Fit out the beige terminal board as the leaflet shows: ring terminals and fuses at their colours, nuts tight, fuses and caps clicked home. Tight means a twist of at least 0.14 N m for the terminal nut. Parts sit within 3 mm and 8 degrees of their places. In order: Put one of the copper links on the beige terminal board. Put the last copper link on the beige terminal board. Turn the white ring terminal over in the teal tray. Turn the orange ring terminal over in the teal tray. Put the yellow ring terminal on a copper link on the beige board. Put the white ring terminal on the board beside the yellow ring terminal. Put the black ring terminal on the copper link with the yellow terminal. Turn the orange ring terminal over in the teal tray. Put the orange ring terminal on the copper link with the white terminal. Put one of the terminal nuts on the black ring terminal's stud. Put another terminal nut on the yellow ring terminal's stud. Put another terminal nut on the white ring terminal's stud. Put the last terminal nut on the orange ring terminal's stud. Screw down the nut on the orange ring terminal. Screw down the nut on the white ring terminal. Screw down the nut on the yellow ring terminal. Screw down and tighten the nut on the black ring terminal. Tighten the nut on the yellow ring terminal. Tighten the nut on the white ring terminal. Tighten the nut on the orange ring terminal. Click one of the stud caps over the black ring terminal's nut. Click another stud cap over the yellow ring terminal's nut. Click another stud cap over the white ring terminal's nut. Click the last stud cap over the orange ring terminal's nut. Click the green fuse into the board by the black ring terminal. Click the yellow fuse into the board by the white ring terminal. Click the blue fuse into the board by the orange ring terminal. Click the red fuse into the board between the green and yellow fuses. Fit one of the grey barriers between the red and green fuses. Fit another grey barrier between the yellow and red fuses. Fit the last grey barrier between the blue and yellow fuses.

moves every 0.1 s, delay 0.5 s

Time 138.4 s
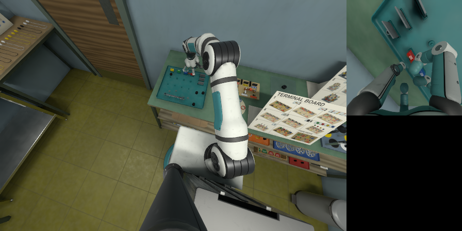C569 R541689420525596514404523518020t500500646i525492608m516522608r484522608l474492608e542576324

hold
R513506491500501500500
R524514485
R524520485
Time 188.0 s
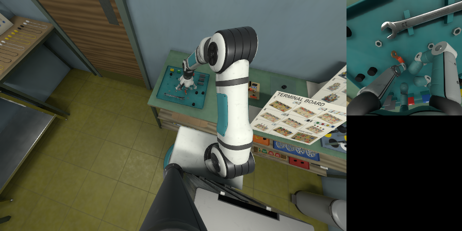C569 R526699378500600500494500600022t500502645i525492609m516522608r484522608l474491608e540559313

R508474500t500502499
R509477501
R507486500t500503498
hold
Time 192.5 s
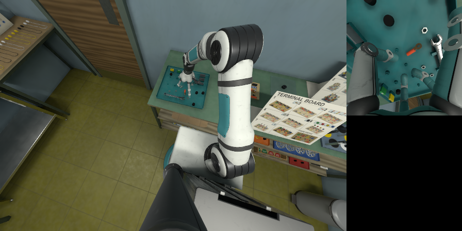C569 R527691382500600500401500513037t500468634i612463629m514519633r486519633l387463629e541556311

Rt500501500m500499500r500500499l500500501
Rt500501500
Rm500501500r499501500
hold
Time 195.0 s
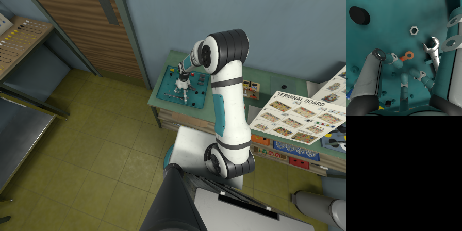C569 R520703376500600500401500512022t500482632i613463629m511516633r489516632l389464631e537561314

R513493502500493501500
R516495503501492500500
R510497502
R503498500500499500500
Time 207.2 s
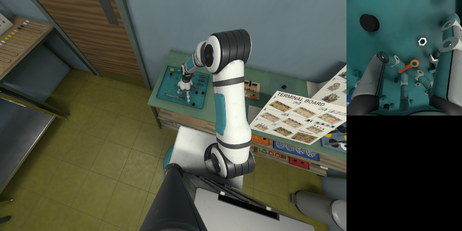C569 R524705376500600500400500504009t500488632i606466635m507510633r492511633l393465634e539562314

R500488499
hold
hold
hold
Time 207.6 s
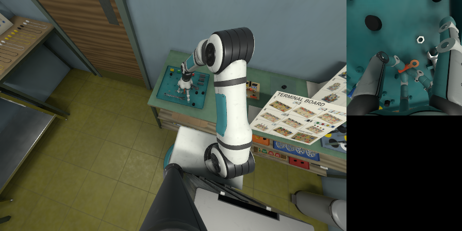C569 R524701376500600500400500504009t500488632i602467638m507510633r492511633l397467637e539559312

R516492498500511501500
R534484497500523501500
R549477496501533501500
R557474495501539501500
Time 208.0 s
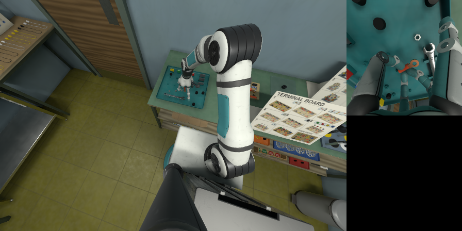C569 R524695376500600500400500504009t500488632i602467638m507510633r492511633l397467637e540556310

R562477495500543502500
R564483495500544502500
R565491495500545502500
R565496495499546502500
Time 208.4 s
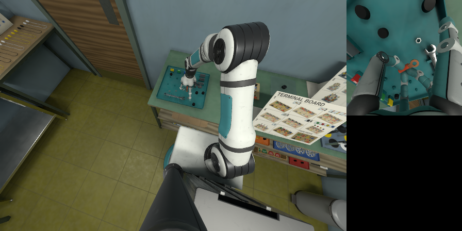C569 R531692375499600500402499521009t500488632i602467638m507510633r492511633l397467637e544553308

R566498495499546502500
R567499495499546502500
R566500494499546502500
R566499495498546502500
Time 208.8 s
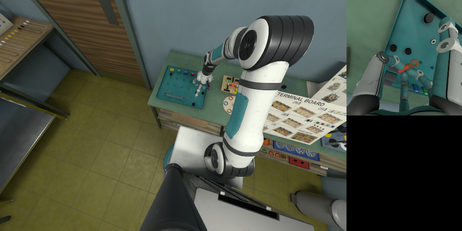C569 R557683374497600502433496574009t500488632i602467638m507510633r492511633l397467637e557547302

R566499495498546503500
R567499495498546503500
R567500495498546503500
R566502495498546503500
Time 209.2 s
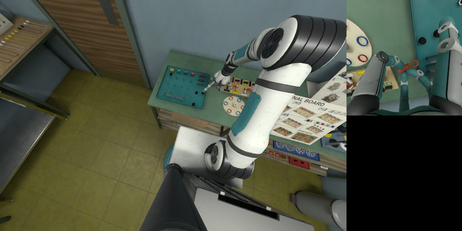C569 R585682372495600503496496600009t500488632i602467638m507510633r492511633l397467637e570547300

R565507495498546503500
R564512495497545503500
R561518495497543503500
R557520495498540503500
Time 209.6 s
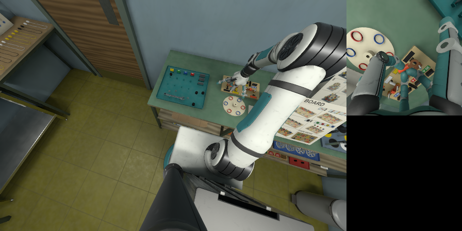C569 R613682370493600505561501579009t500488632i602467638m507510633r492511633l397467637e583551300

R545517496498532502500
R531512497498523501500
R515506499499512500500m498499498r500498498l501500501
R504501499
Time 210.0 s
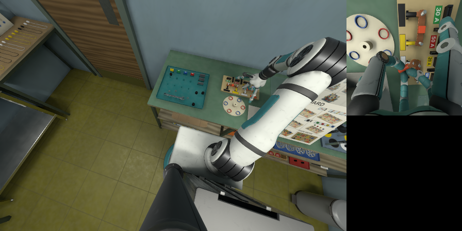C569 R641685368491599506597508523009t500488632i602467638m507510633r492511633l397467637e597561301

R500498499501500500500
R499499499
hold
Rt500501499m500498499r501498499
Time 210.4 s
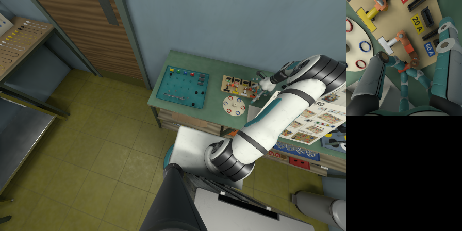C569 R661693367490599507596512474009t500488632i602467638m507510633r492511633l397467637e608573301

hold
hold
R498498500
hold
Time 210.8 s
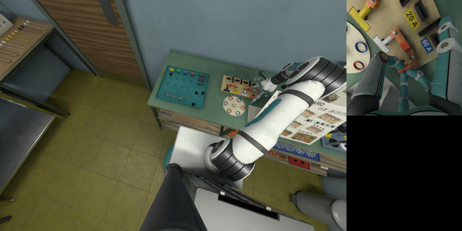C569 R662694367490599508595512471010t500488632i602467638m506511632r492511632l398467638e609574301

hold
hold
R500502499500498500500
R500505499499495500500
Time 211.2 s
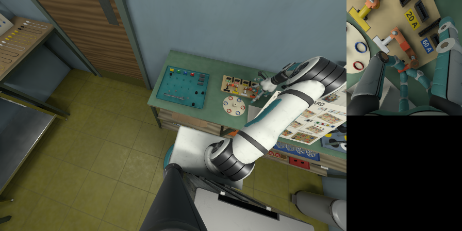C569 R662694367490599508595512471010t500488632i602467638m507511632r492510632l398467638e609574301

R500506499
R500506499
R500504499
R499503499
R499503499
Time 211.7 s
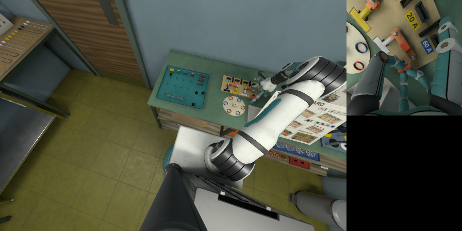C569 R662694367490599508595512472010t500488632i602467638m507511632r492510632l398467638e609574302

R499504499
R500505500
R500505500
hold
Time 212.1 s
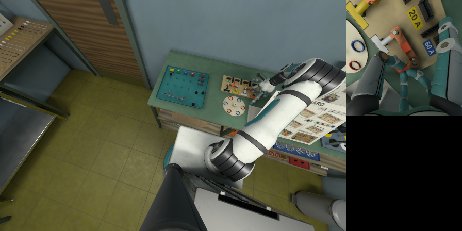C569 R662697367489599506596512475010t500488632i602467638m507511632r492510632l398467638e610577302

R499499499
hold
hold
Rr501499499
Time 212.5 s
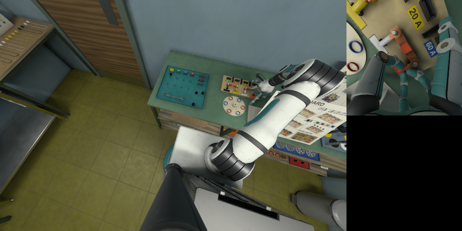C569 R662699367489599506596512475010t500488632i602467638m507511632r492510632l398467638e611578303

Rt500501500m500499500r501500500
Rt500499500m500501500r499500500
Rr499501500
Rt500499500m501501500
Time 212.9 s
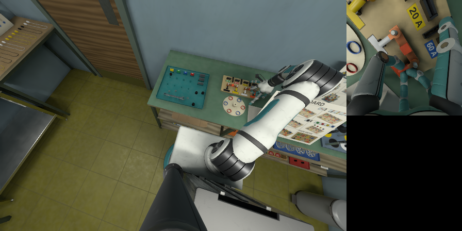C569 R662700367489599506596512475010t500488632i602467638m507511632r492510632l398467638e611578303

Rt500497500i501500499m502502500r499502500l499500499
Ri506498495l494498495
Ri508497493l492497493
Rt500499500i508497493m501501500l492497493
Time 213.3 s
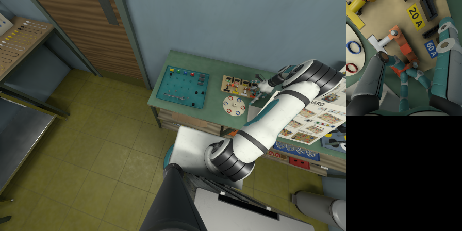C569 R662700367489599506596512475010t500487633i602467638m507511633r492511632l398467638e611578303

Ri506498496r500501500l494498495
Rm501500500
Ri502499498
Ri501500499
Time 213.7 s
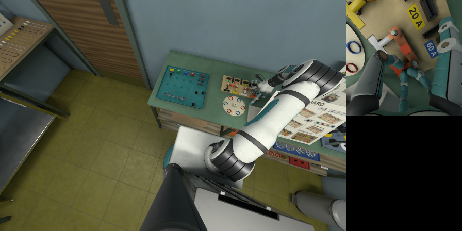C569 R662700367489599506596512475015t500484633i605466636m508513633r491512632l395466636e611578303

R499497499t500498500m501501500r499501500
R496488499500499500500
R490478499501496500500
R471477498501489499500
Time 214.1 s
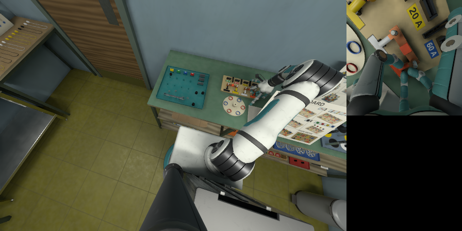C569 R662700367489599506596512475017t500484633i612463630m509513633r490513632l388464629e611578303

R451481497501483498500
R439485496501479497500
R437487495501477497500
R436491495501477498500
R436495496501477498500
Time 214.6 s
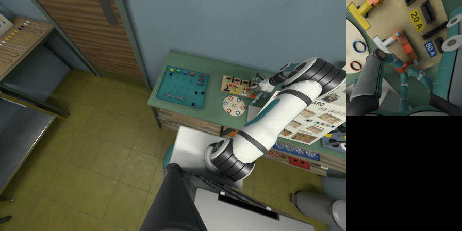C569 R660695367489599507597512478019t500482633i612464629m510514633r490514632l388464629e609574302

R436497496501476498500
R436498496500476498500
R436499495500477498500
R436500495500477498500
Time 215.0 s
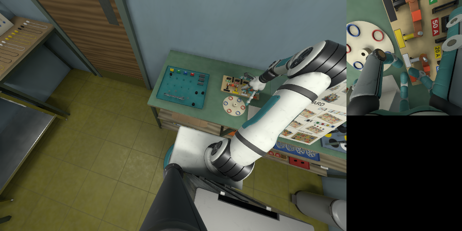C569 R637688365492599506599508507020t500482633i612464629m510514633r490514632l388464629e596559300

R437499495500477498500
R437499496500477499500
R436499496500476499500
R436500496500476499500
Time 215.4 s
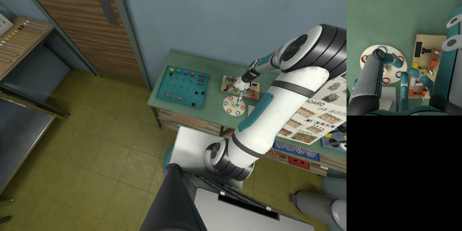C569 R610687364494600504591504541020t500482633i612464629m510514633r490514632l388464629e582550299

R437502495500477499500
R438504495500477499500
R439507495500477499500
R442509496499479499500
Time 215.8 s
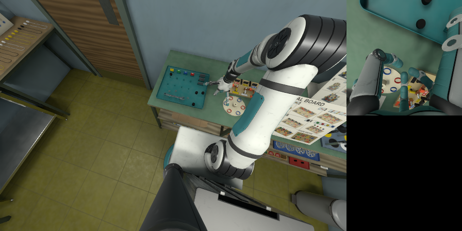C569 R582687362497600503571501570020t500482633i612464629m510514633r490514632l388464629e568545299

R454508497499483500500
R468506497500488500500
R485502498500494501500
R496500498500498501500
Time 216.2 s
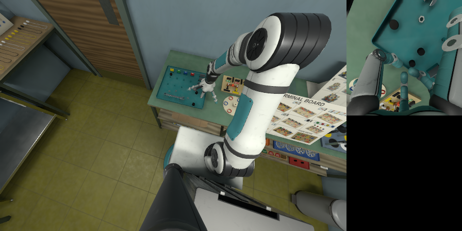C569 R555688361499600501542499591020t500482633i612464629m510514633r490514632l388464629e555544299

R501499499
hold
hold
hold
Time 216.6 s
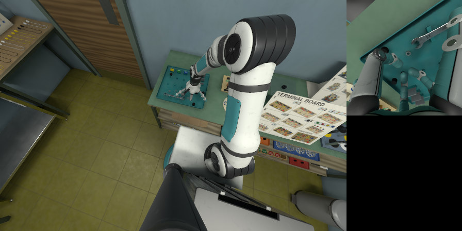C569 R535692360501600500518499598020t500482633i612464629m510514633r490514632l388464629e545546301

hold
R502499499
hold
hold
hold
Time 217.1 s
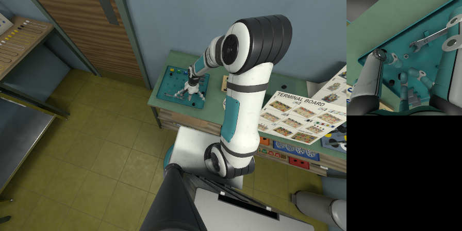C569 R533692360500600500516500599020t500482633i612464629m510514633r490514632l388464629e544547301

R498510499
R496521500
R496526501
R497524500
R498518499
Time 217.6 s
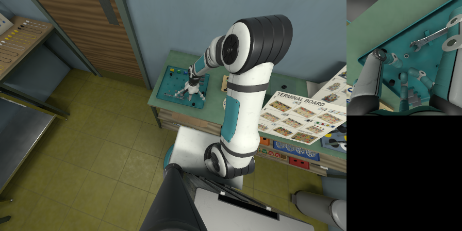C569 R533692360500600500516500599020t500482633i612464629m510514633r490514632l388464629e545547301

R500511499
R501505499
hold
hold
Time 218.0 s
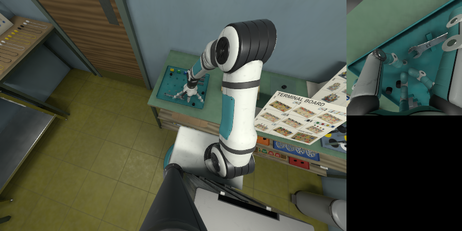C569 R532701360500600500516500599020t500482633i612464629m510514633r490514632l388464629e543551306

hold
hold
Rm501501501r499501501
hold
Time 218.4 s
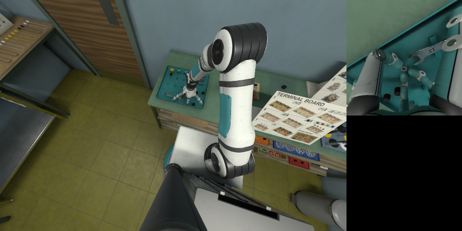C569 R531705361500600500516500599019t500482632i612464629m510514632r490514632l388464629e542555310

hold
Rt500500501
Rm501502501
hold
Rt500499501
Rt500501501m499499501r501499501
Rt500504501m498497501r503497501
Rm497496500r503496500
Rt500505500m497496500r503496500
Rt500505500m497496500r503496500
Rt500501499m500499499r500499499
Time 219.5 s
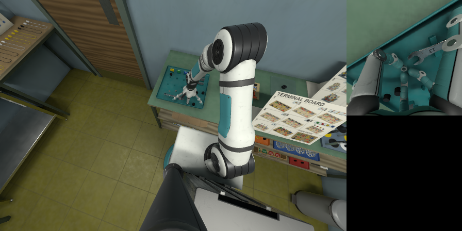C569 R531705361500600500516500599019t500483632i612464629m511515632r490514632l388464629e542555310

Rt500502497i497501503m499498497r501498497l503501503
Rt500504496i495502505m497497496r503496496l506502505
Ri494502505l506502505
R500500498i494502505r502497498l506502505
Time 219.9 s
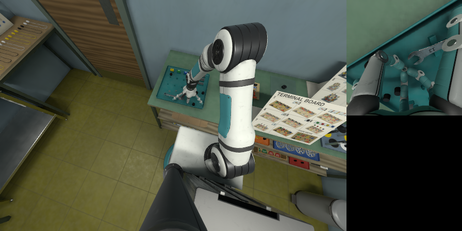C569 R531705361500600501516500599011t500487633i612464629m508511633r492511633l388464629e542555310

Ri494502505m498497498r502497498l506502505
Ri494502505l506502505
hold
hold
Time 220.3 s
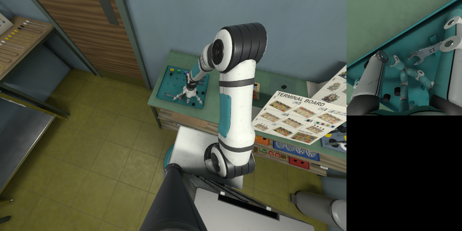C569 R532706361500600500516500599010t500488631i610465632m508511631r492510632l391465632e542555310

hold
R501493499i494502505l506502505
R501485499
R501478498i494502505m497497498r503497497l506502505
R501475498
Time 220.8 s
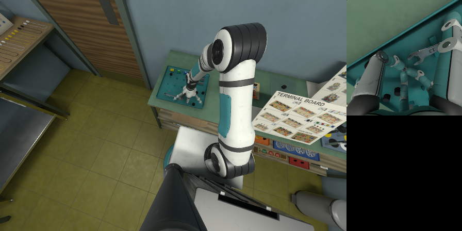C569 R531705361500600500516500599010t500488632i608465634m508511632r492510632l392465633e542555310

R501483499
R500493499
hold
hold
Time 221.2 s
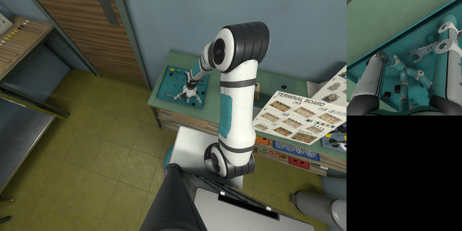C569 R531703360500600500516500599010t500488632i604467637m508511632r492510632l396467637e542553308

R514492503500501500500
R528485508
R541479513500501500500
R548479516
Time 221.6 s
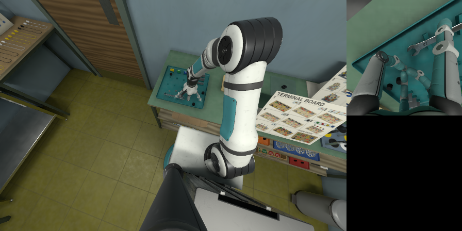C569 R531696360500600500516500599009t500488632i600468640m508511632r493510632l401468641e543549304

R554484518500501500500
R556492518500502499500
R557496518
R557498518501501499500
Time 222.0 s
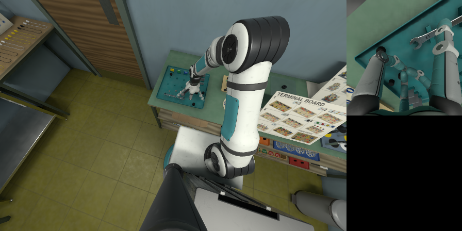C569 R537693362500600500517500599009t500488632i600468640m508511632r493510632l401468641e546548303

R558499518501502499500
R558500518
R557501519
R556502518501502500500
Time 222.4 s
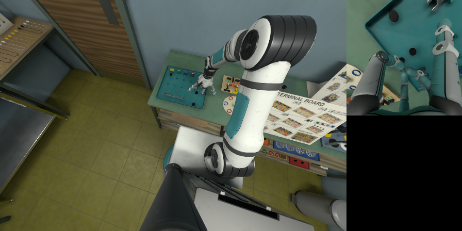C569 R559687370500600500518500598009t500488632i600468640m508511632r493510632l401468641e557547303

R555506517
R552509516501501499500
R541510513500501499500
R528507509
